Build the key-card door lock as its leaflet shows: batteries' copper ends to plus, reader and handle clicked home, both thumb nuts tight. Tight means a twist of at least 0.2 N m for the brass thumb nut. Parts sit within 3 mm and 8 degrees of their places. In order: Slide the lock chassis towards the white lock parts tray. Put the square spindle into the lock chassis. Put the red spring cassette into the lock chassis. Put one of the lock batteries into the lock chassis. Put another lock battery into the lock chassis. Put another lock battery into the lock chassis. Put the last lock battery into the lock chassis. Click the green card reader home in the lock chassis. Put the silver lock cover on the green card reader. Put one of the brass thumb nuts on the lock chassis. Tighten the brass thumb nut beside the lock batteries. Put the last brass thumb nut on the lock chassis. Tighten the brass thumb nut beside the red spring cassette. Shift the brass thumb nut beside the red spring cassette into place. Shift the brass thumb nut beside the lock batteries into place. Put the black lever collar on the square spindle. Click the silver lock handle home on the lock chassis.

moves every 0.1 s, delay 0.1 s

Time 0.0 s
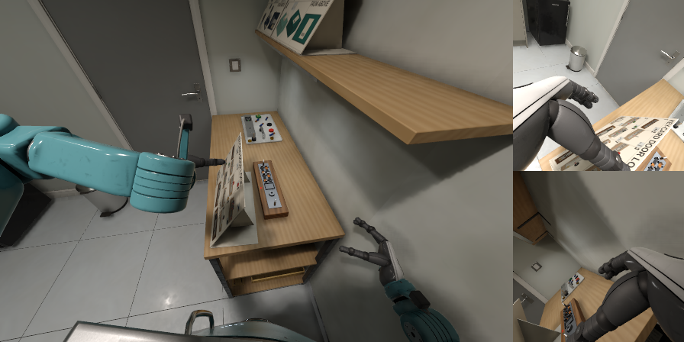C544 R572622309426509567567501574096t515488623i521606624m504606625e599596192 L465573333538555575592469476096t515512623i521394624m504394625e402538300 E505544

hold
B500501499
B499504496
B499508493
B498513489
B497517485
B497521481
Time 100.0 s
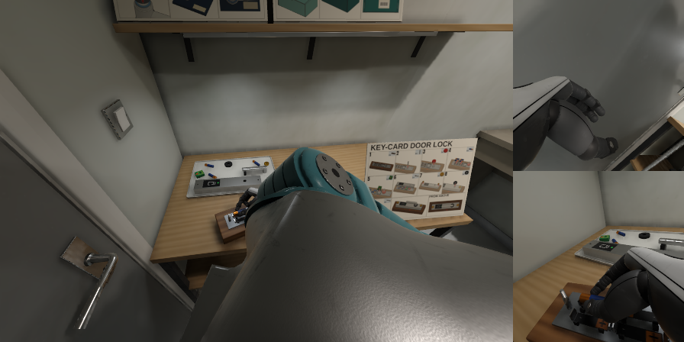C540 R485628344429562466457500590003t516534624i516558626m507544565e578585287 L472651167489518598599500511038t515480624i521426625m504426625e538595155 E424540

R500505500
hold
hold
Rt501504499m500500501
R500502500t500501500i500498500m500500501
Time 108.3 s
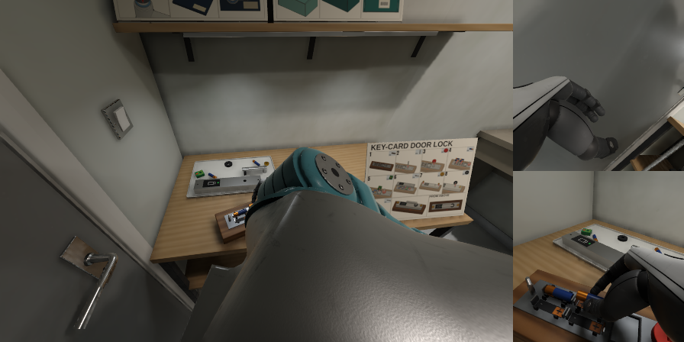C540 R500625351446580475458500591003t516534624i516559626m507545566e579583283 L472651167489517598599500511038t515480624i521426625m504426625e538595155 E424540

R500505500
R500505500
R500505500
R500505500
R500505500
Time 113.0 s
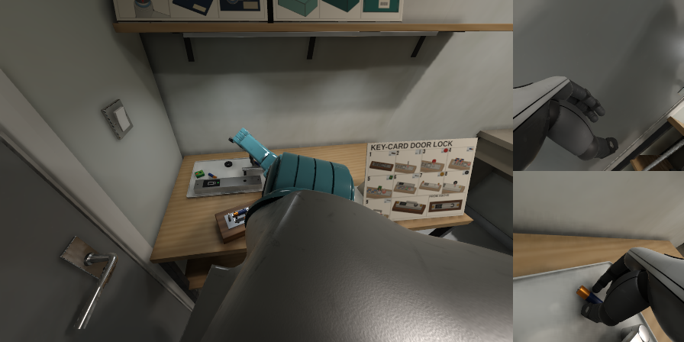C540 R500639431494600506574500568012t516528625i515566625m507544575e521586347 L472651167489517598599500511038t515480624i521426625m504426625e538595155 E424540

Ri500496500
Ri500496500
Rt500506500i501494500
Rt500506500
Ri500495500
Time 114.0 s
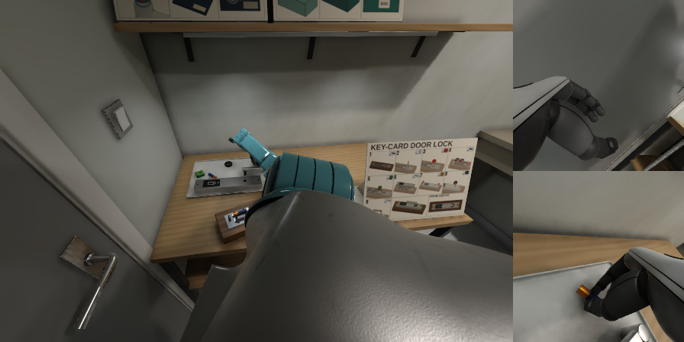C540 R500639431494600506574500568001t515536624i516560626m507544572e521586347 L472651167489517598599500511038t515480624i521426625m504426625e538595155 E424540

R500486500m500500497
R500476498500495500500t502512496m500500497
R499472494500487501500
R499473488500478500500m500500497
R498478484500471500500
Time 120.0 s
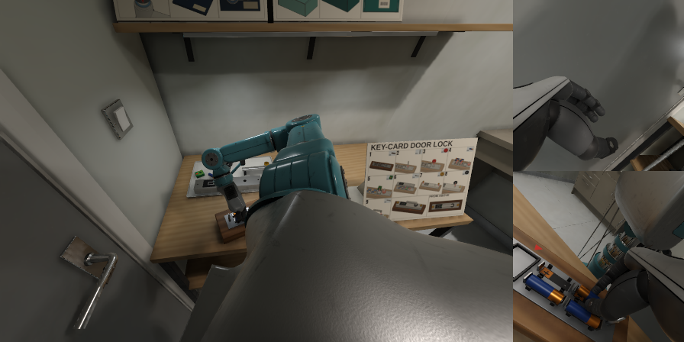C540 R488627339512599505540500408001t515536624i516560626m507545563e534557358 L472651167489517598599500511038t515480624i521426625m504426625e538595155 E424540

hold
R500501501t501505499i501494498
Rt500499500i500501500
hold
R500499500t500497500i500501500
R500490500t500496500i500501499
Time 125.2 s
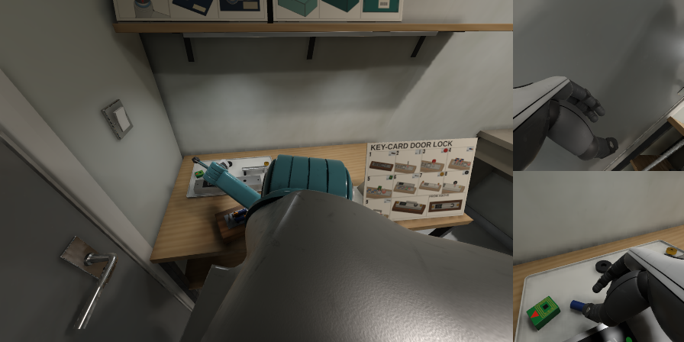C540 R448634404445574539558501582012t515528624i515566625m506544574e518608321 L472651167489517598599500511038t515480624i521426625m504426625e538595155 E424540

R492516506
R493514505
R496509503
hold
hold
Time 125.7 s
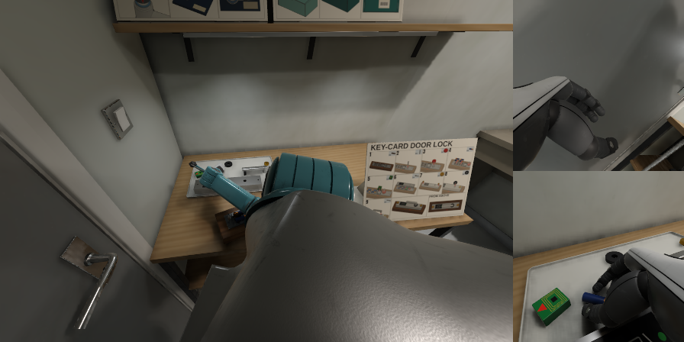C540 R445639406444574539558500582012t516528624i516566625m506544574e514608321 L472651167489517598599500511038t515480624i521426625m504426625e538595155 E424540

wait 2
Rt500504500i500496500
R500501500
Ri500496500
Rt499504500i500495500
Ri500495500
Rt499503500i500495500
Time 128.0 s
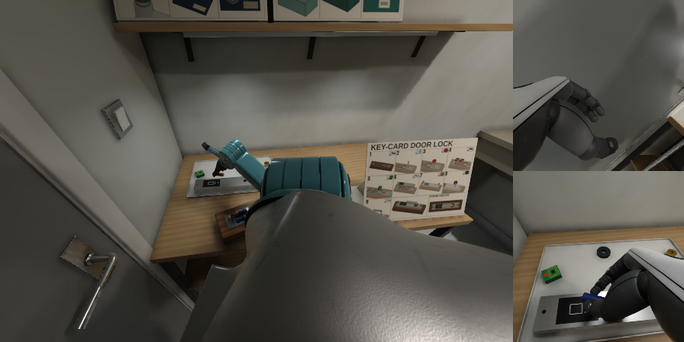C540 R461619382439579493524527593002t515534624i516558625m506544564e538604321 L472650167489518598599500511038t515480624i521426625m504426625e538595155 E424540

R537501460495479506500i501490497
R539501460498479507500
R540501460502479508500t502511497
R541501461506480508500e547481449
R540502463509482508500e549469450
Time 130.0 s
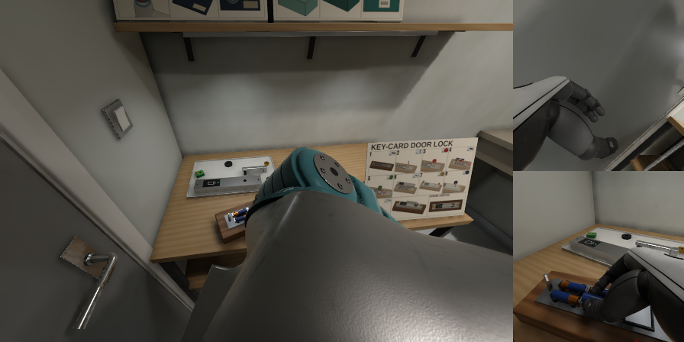C540 R500625344436571472459499591003t516534624i516559626m506544565e579581275 L472650167489518598599501511038t515480624i521426625m504426625e538595155 E424540

R500505500
R500505500
R500505500
R500506500
R500500500t500506498i500494498m500500501
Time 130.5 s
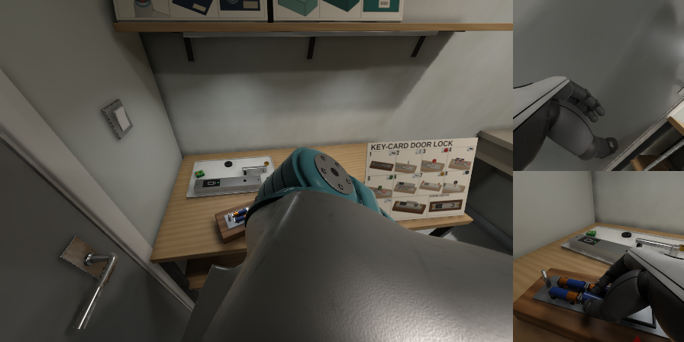C540 R500628344436571472459499591002t516534624i516558625m506544565e578583275 L472650167489517598599501511038t515480624i521426625m504426625e538595155 E424540

Rt500504499i500496499
hold
Rt501504499
hold
Rt501505499i501494499
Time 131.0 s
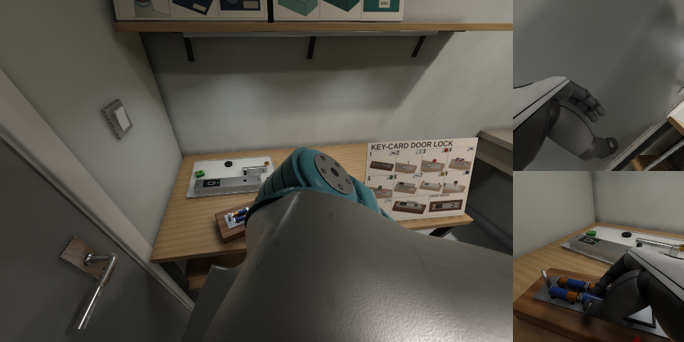C540 R500627344436572472459499591003t516534624i516559626m506544566e578582275 L472650167489517598599500511038t515480624i521426625m504426625e538595155 E424540

Ri501495499
R499500499t500502499i500498499
R499501499t500499500i500501500
hold
R500500500t500498500i500502500
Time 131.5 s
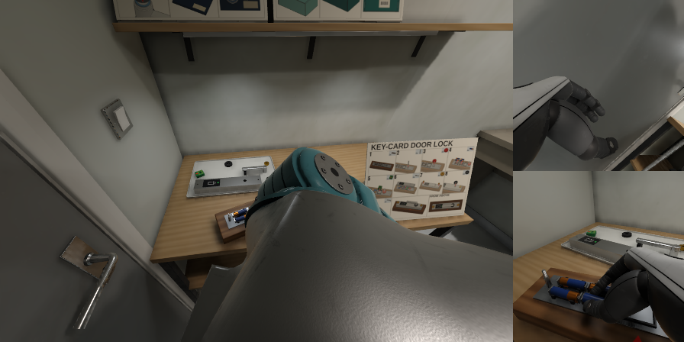C540 R500627344436572472459499591004t516532624i516559626m506544566e578582275 L472650167489517598599500511038t515480624i521426625m504426625e538595155 E424540

R501493501t500498500i499503500
R502485502t500496500i499505500
R496482507499504499500t500497500i499505500m500500502
R485483515499510499500m500498504
R472489524500517499500m500499504e482527509
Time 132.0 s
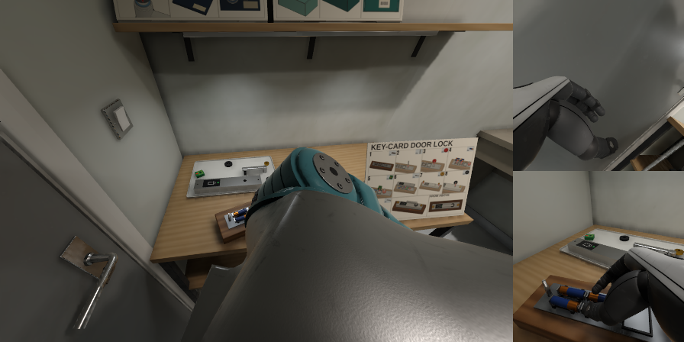C540 R498621347435572475465500594010t516529624i515564626m507544568e579581278 L472650167489517598599501511038t515480624i521426625m504426625e538595155 E424540

R462495530501523499500m500499504e459552506
R457498534501527498500m500499503e442561510
R455498536500528498500m500500502e440553521
R453498537500528498500m500500502e443540534
R453499537500529498500e444530545
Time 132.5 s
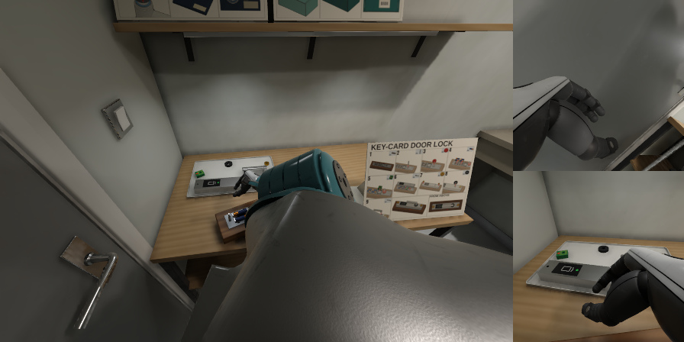C540 R476619366433574506509501600010t516529624i515565626m507542572e554606287 L472650167489518598599500511038t515480624i521426625m504426625e538595155 E424540

R452499536499529497500m500501502e443521552
R452500536499529497500e436514551
R453501537500529498500e423509539
R453503537499529498500e413503527
R452507535498529498500e412494522
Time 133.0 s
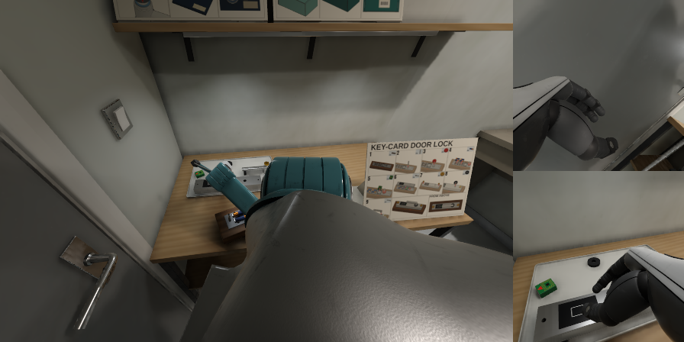C540 R452620386447576536557501582011t516529624i515565626m507543574e518613308 L472650167489517598599501511038t515480624i521426625m504426625e538595155 E424540

R453512534498528497500
R461515529499525498500
R472517520499519499500
R484515510499511499500
R493508503
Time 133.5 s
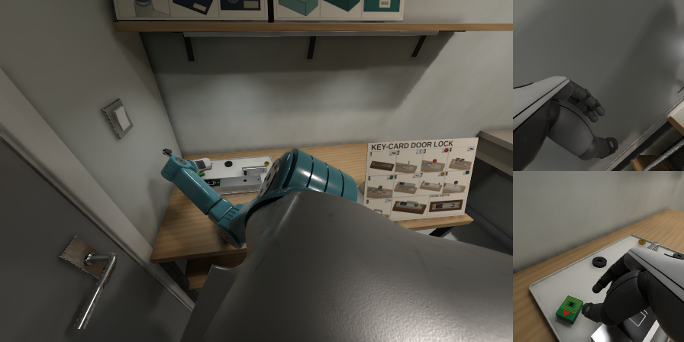C540 R435626399466579552584500554011t516529624i515565626m507543574e486604316 L472650167489517598599500511038t515480624i521426625m504426625e538595155 E424540

R498503500500501500500
R500501500
hold
R499501501t499497500i500502499
R497505505500499500500t499491500i500508499
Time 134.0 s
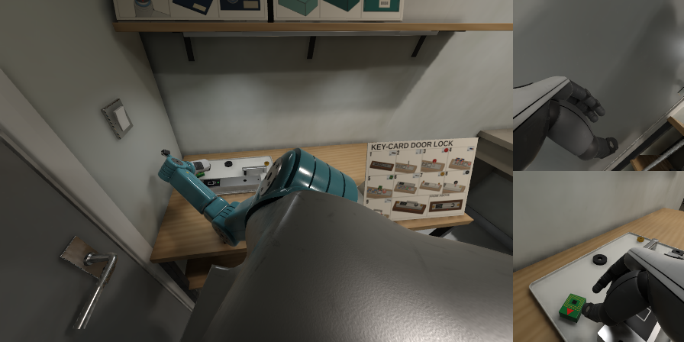C540 R435627400467579552585500553011t515528624i515565626m507543574e485603316 L472650167489518598599500511038t515480624i521426625m504426625e538595155 E424540

R495508509t499488500i500512500
R495511510500499499500t500490500
R495512510
R495513509500499500500
R495514507
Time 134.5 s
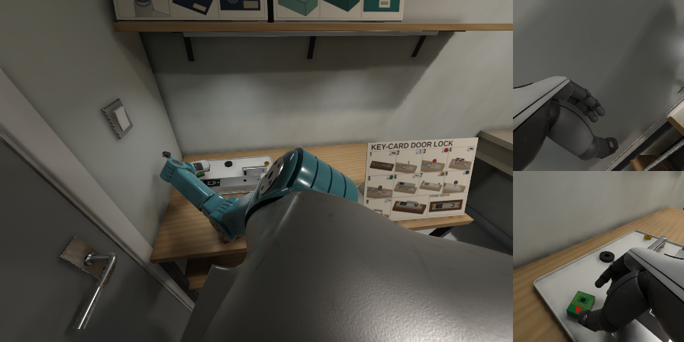C540 R432632404467579552584500554029t515516624i515577626m507543574e482600319 L472650167489517598599500511038t515480624i521426625m504426625e538595155 E424540

R496516506
R496514506
R498508504
hold
R500500500
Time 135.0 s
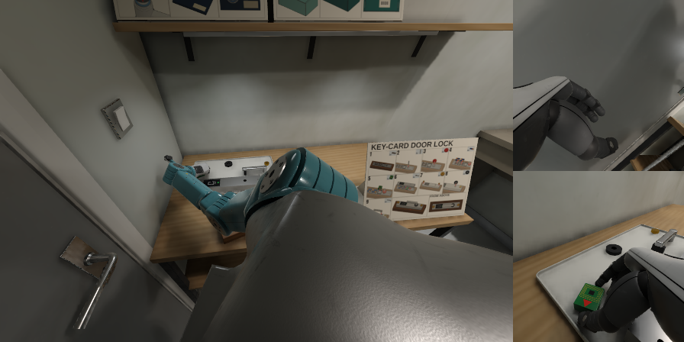C540 R431638407466579552584500555029t515516624i515577626m507543574e481598321 L472650167489517598599500511038t515480624i521426625m504426625e538595155 E424540

hold
Rt500501500i500499500
Rt500506500i500494500
hold
Ri500494500
Rt500499500i500498500
Rt501511498i502487497m500500499
Rt502523494i503476493m500500497
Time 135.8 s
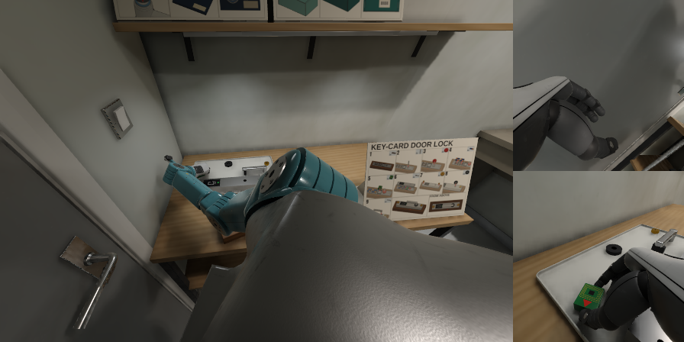C540 R431638407466579552584500555023t515520624i515572626m507543574e481598321 L472650167489517598599500511038t515480624i521426625m504426625e538595155 E424540

Rt503532490i504470489
Rm500500497
R500494500t503532490i505470489m500500497
R500485500t503531490m500500497
R500476496502498500500m500500497
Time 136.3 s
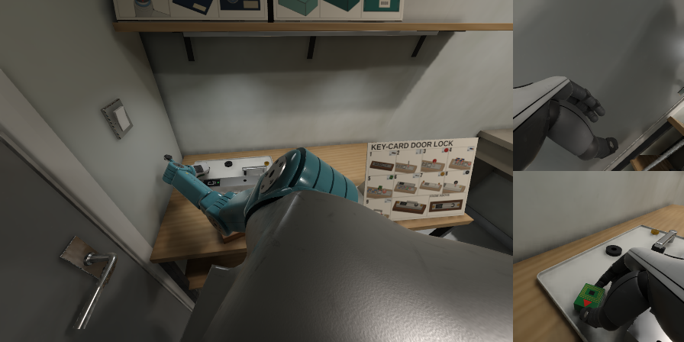C540 R431635407466579552584500555020t515522624i514570625m507544569e481598320 L472650167489518598599500511038t515480624i521426625m504426625e538595155 E424540

R500470490505494499500m500500497
R509469483507488498500
R522471477506482498500t502531490m500500497e549526488
R535473474504478498500e564525490
R544473473502476498500e572519492
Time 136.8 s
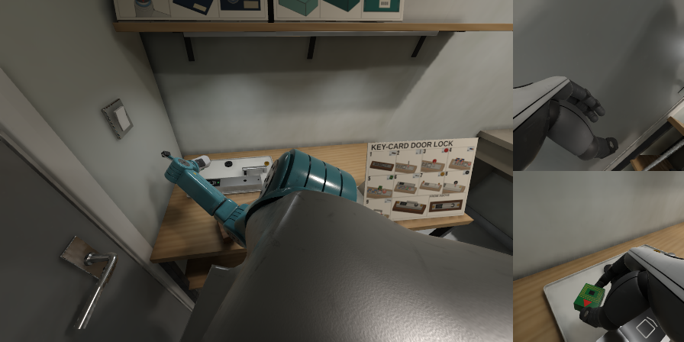C540 R438620397456575549568493573020t515522624i514570625m507544565e499609315 L472650167489518598599500511038t515480624i521426625m504426625e538595155 E424540

R550475473499475498500m500501498e574511494
R554479475496476498500e575502495
R558483478493478499500e573493495
R560487481491480500500e571487492
R560490483490480501500e568482488
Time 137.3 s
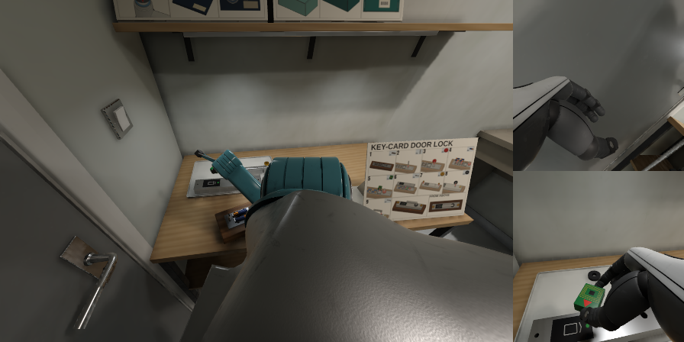C540 R469610383442579518530500595021t515522624i514570625m507545563e537609312 L472650167489517598599500511038t515480624i521426625m504426625e538595155 E424540

R561492483490480502500e565477483
R561495481491480503500
R559499478493480503500
R556505475495478503500
R553512472499477503500
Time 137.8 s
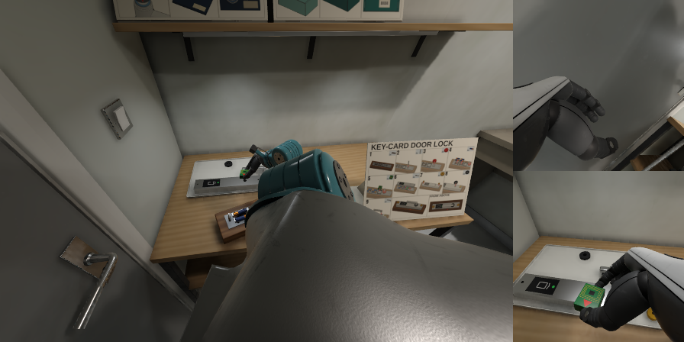C540 R496609372438577488497513599021t515522624i514570625m507545563e567595298 L472650167489517598599501511038t515480624i521426625m504426625e538595155 E424540

R549519469502477503500e524479456
R541525468505477502500e511488460
R529527470507479501500
R515526477508484500500
R505521484507490499500e500499485
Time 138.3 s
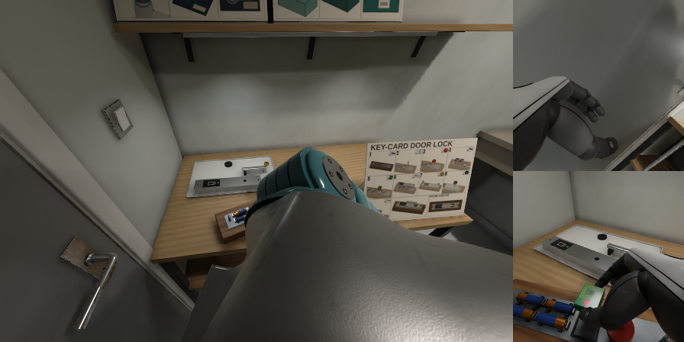C540 R515621356443578473461503592021t515522624i514570625m507545563e573590279 L472651167489517598599500511038t515480624i521426625m504426625e538595155 E424540

R500511492504495499500e502497494
hold
hold
R500501500
hold
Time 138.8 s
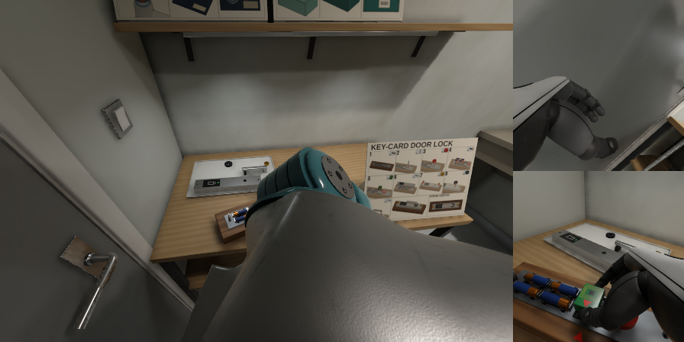C540 R515624354445579474457500590021t515522624i514570625m507545563e574589277 L472650167489517598599500511038t515480624i521426625m504426625e538595155 E424540

R500501501498499501500
R501503502496499503500
R501504502
R500505500
R500505499
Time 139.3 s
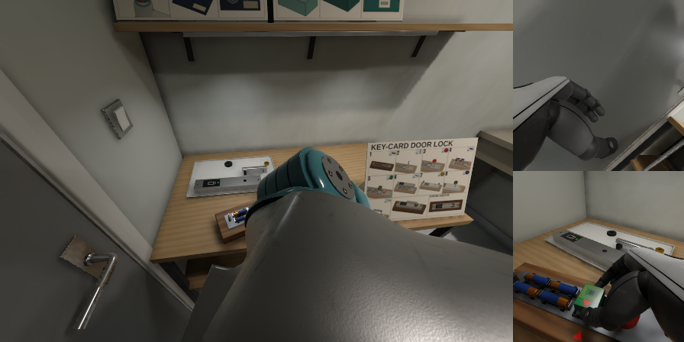C540 R515625355443577470456502590020t515522624i514570625m507545563e573589279 L472650167489517598599500511038t515480624i521426625m504426625e538595155 E424540

R500506500
R501506501
R501506501
R501504500
R500499500
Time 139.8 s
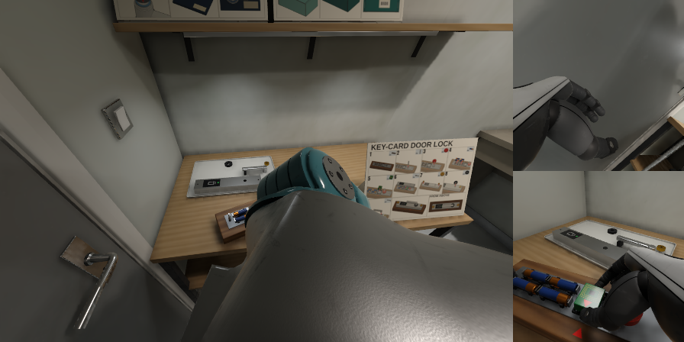C540 R515627355443577471456502590020t515522624i514570625m507545563e573590279 L472650167489517598599500511038t515480624i521426625m504426625e538595155 E424540

R500499500
hold
R501500500
hold
hold
hold
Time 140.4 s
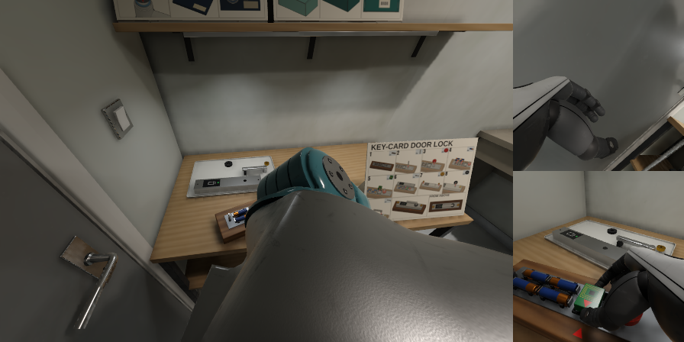C540 R515627354443577471456502590020t515522624i514570625m507545563e573590279 L472650167489517598599500511038t515480624i521426625m504426625e538595155 E424540

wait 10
R501501500t503536487i506465486
R501502500t503537486i506464485
R501503500t503538486
hold
hold
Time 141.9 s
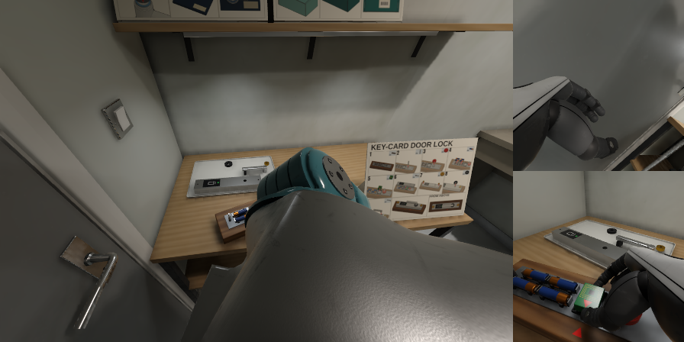C540 R515627355443577471456502590020t514522624i517570625m507545563e573590279 L472650167489517598599500511038t515480624i521426625m504426625e538595155 E424540

R500503500499499501500t504537485
R501502500
R501501500
R500501501
R501500500
R501499499
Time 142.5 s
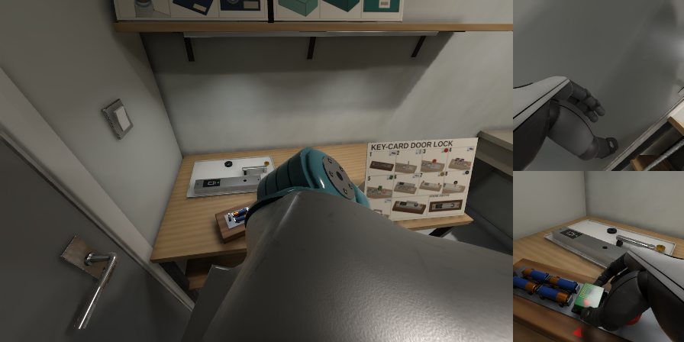C540 R515627355443577471456502590020t514523624i517571625m507545563e573590279 L472650167489517598599500511038t515480624i521426625m504426625e538595155 E424540

R501500499t505537486
R500502500
R500503501
hold
R501503501
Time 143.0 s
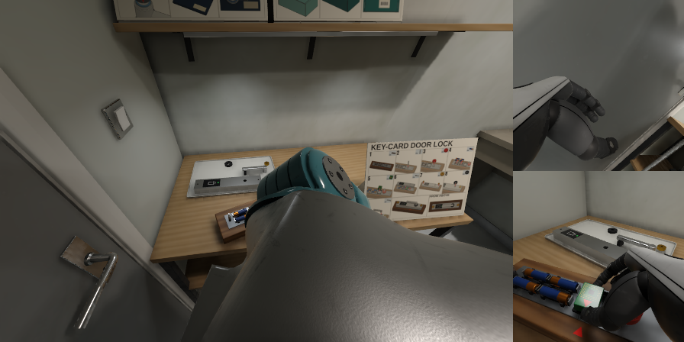C540 R515628355443577470456502590020t515523624i517571625m507545563e573590279 L472650167489517598599500511038t515480624i521426625m504426625e538595155 E424540

R500503501
R499503500500500500500
R499503500500501499500
R499504499500501498500
R498504499500501497500
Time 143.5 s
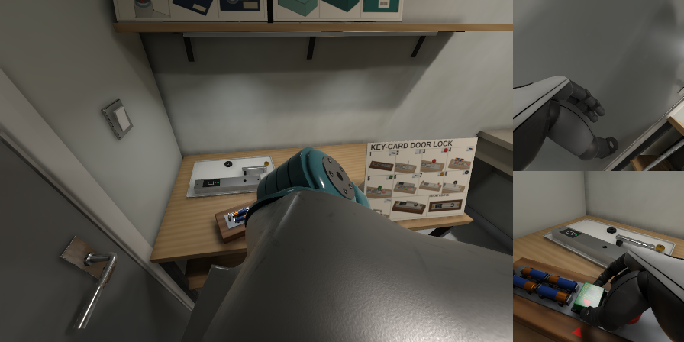C540 R515628355444578472457502590020t515523624i517570625m507545563e573590279 L472650167489517598599500511038t515480624i521426625m504426625e538595155 E424540

R498505499500500497500t506537486
R498506499500500497500
R499507499
R499508499499500500500
R499509499499500502500
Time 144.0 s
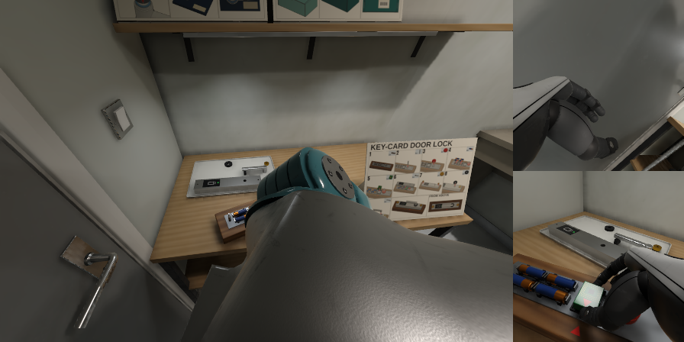C540 R515628355447581473458503591020t516522624i518570625m507545563e573590278 L472651167489517598599500511038t515480624i521426625m504426625e538595155 E424540

R499509499500499503500t503537486i503463484
R500510498501499503500
R500511498501500502500
R500512498501500501500
R500513499501499500500
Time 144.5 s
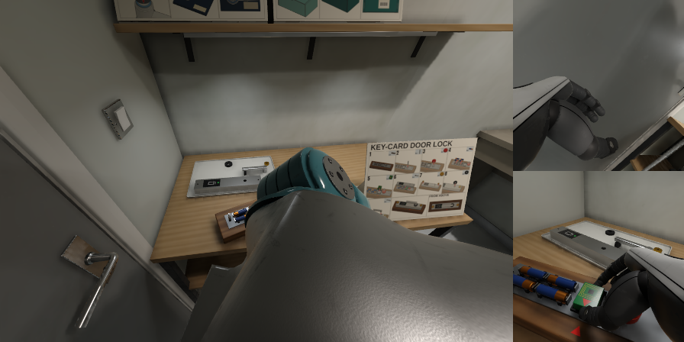C540 R515628355444579476457497590020t517522624i517570625m507545563e572591277 L472651167489517598599500511038t515480624i521426625m504426625e538595155 E424540

R499513499501498499500
R499514499500497498500
R499514499499496498500
R499514499498496498500
R499513499498497498500
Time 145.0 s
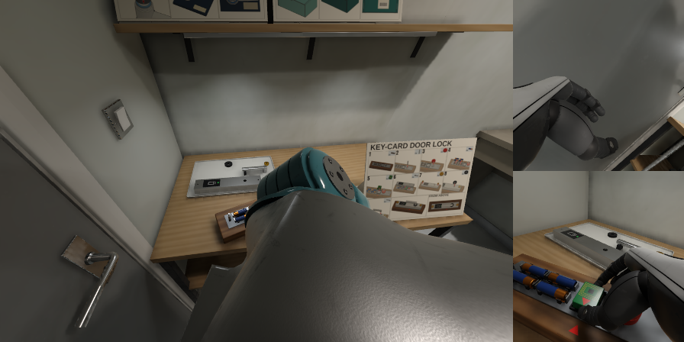C540 R515629355446580475453495588020t519522624i516570625m507545563e572591279 L472651167489517598599500511038t515480624i521426625m504426625e538595155 E424540

R500510498
R500508498498499499500
R499506498
R500505498
R500504498
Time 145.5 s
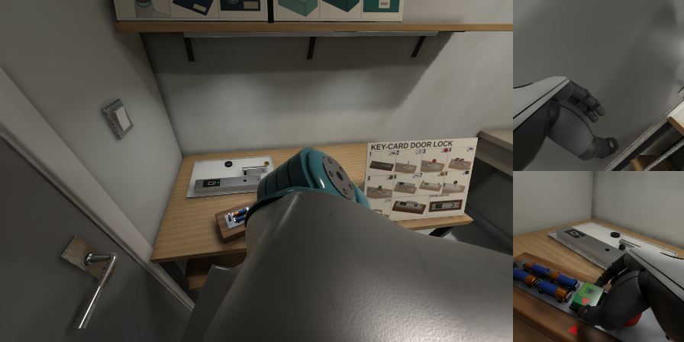C540 R515628355447581474451496587020t519522624i516570625m507544563e573590279 L472650167489517598599500511038t515480624i521426625m504426625e538595155 E424540

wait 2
R500504499
hold
R500503498
hold
R500504499
R500503499
R500502499
hold
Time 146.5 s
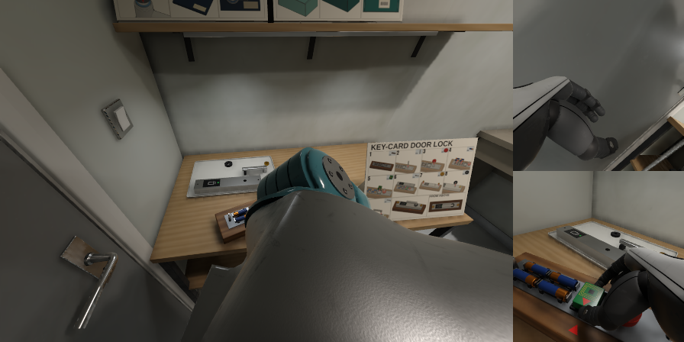C540 R515628355448581473451497587020t518522624i515570625m507545563e573590279 L472650167489517598599500511038t515480624i521426625m504426625e538595155 E424540

R501501498
R501500498
R500501498
R499500498
R500500499
R500501499
R500502499
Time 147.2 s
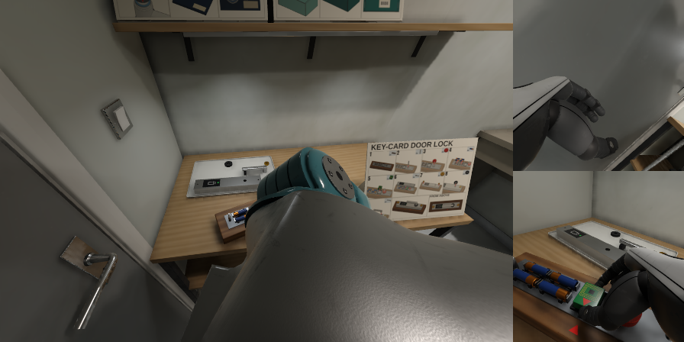C540 R515628354448581473451497587020t517522624i515570625m507545563e573590279 L472650167489518598599500511038t515480624i521426625m504426625e538595155 E424540

R500503500
R500504500
R500504499
R499503499
R498502500
R499502501
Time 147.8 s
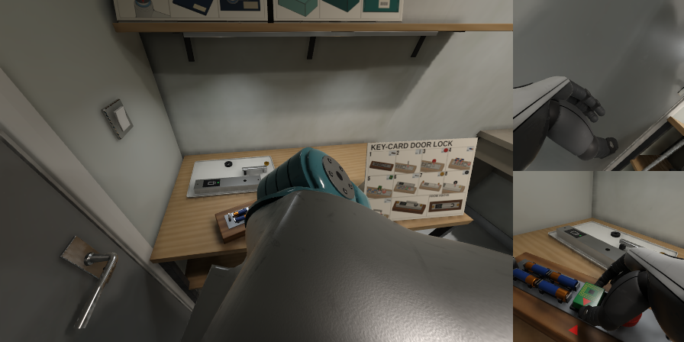C540 R515628355448581473451497587020t518522624i515570625m507545563e573590279 L472650167489517598599500511038t515480624i521426625m504426625e538595155 E424540

R499501500
R499500501
R500501501
R500500501
R501499501
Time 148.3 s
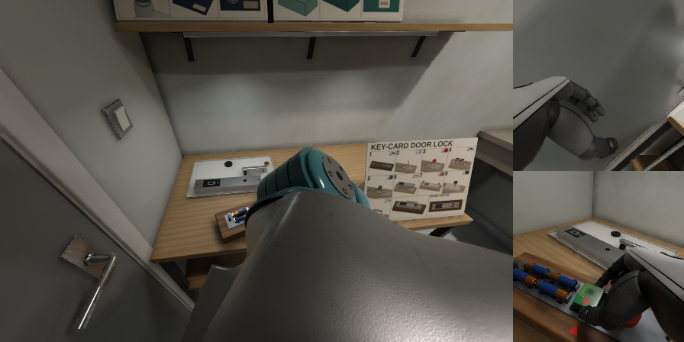C540 R515628355448581473451498587020t518522624i515570625m507545563e573590280 L472650167489517598599501511038t515480624i521426625m504426625e538595155 E424540

R502500501
R501502501
R501503501
R501504500
R500505500
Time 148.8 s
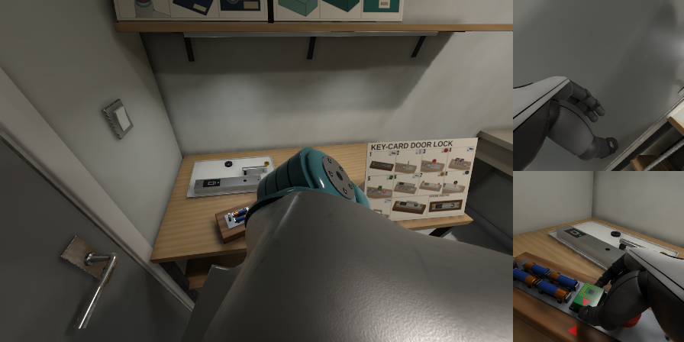C540 R515628355448581473451497587020t518522624i515570625m507545563e573590280 L472651167489517598599500511038t515480624i521426625m504426625e538595155 E424540

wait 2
R500504500t503537486
hold
R500503499
R501502499
R502501499
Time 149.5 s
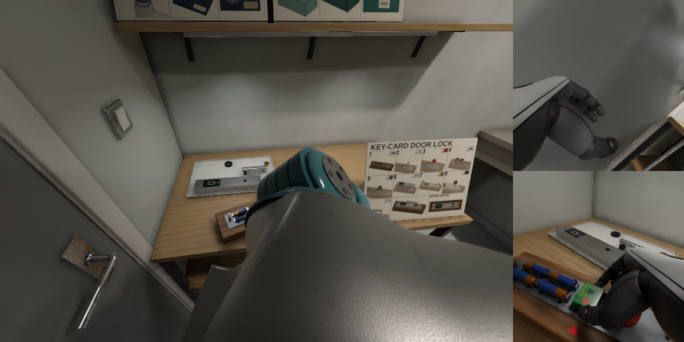C540 R515628355448581473451497587020t519522624i515570625m507545563e573590279 L472650167489517598599500511038t515480624i521426625m504426625e538595155 E424540

R502502498
R502501498
R501500498
R500501499
R500502499
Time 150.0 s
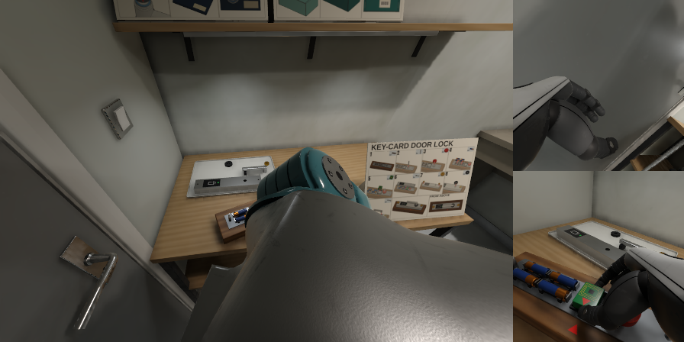C540 R515628354448581473451497587020t519522624i515570625m507545563e573590279 L472650167489518598599500511038t515480624i521426625m504426625e538595155 E424540

R500503499
R500504499
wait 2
R500502497
R500502496
R499502497
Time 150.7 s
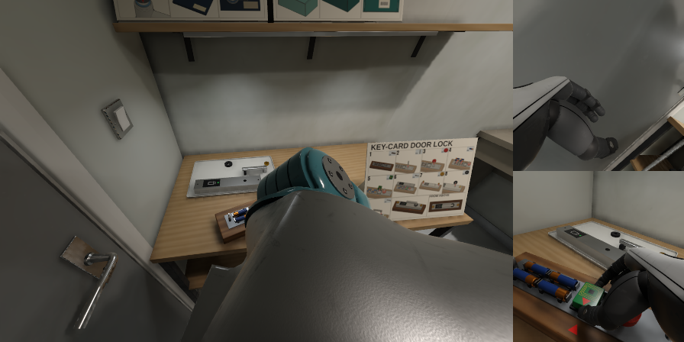C540 R515628354448581473451497587020t518522624i515570625m507545563e573590278 L472650167489518598599500511038t515480624i521426625m504426625e538595154 E424540

R499501497
R499501498
R499502499
R499503499
hold
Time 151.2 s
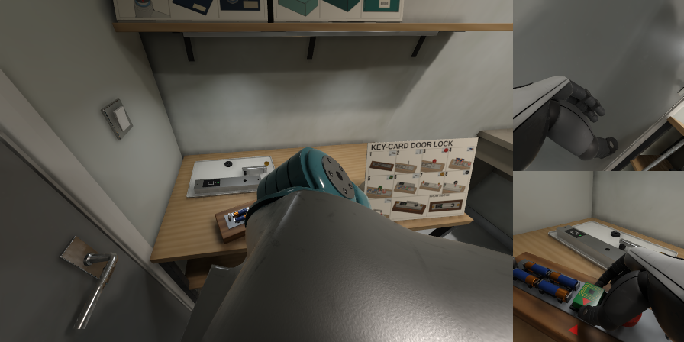C540 R515628355448581473451497587020t518522624i515570625m507545563e573590279 L472650167489517598599501511038t515480624i521426625m504426625e538595155 E424540

R499504498
R498503498
R496502498
hold
R497500498
R497501499
R498502500
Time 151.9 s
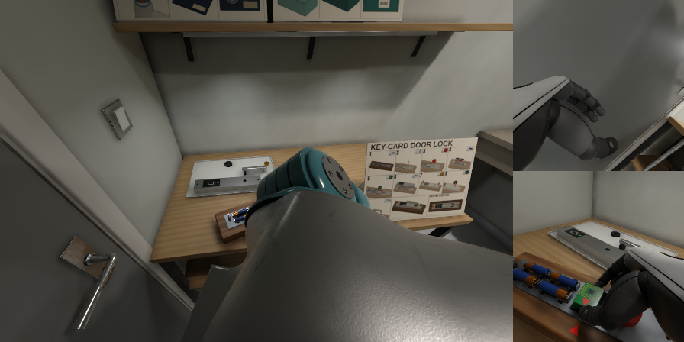C540 R515628354448581473451497587020t518522624i515570625m507545563e573590279 L472650167489518598599501511038t515480624i521426625m504426625e538595155 E424540

hold
R498503499
hold
R498503500
R497502501
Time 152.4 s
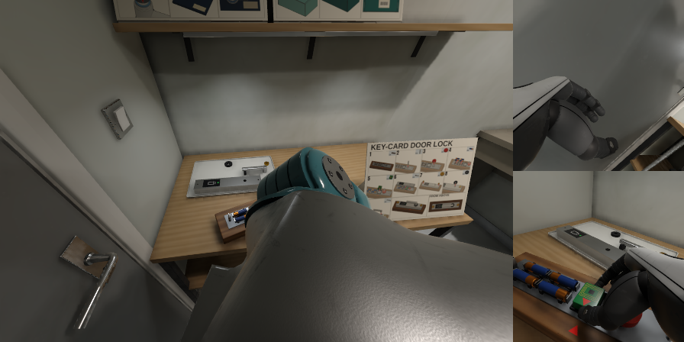C540 R515628355448581473451497587020t518522624i515570625m507545563e573590279 L472650167489517598599501511038t515480624i521426625m504426625e538595155 E424540

hold
R497501501
R498500501
R499500500
R499502500
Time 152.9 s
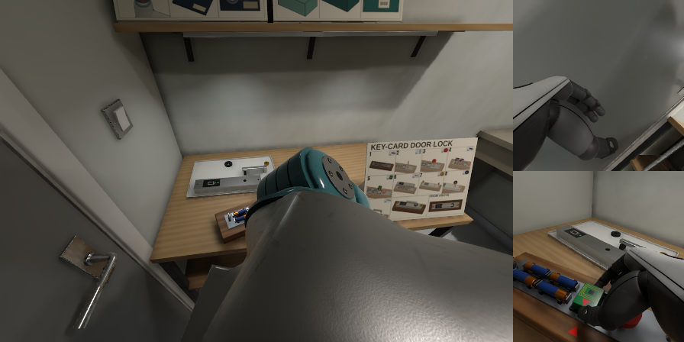C540 R515628355448581473451498587020t518522624i515569625m507545563e573590280 L472650167489517598599501511038t515480624i521426625m504426625e538595155 E424540

hold
R499503500
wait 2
R500501502
hold
R501501501
